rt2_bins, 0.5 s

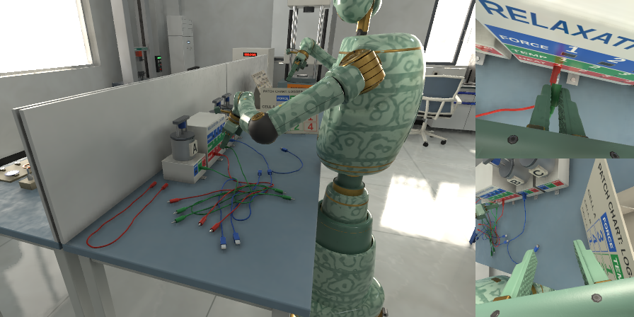R 353 -458 314, 35 55 -75, 26 -83 -49, 50. L 522 115 91, 42 0 -91, 3 -100 1, 12. Base. Camera 122 1119 499, 29 -87 -40, -95 -32 1

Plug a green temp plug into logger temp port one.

0 128 128 128 128 128 128 139 133 129 128 130 129 128 255 128 128 128
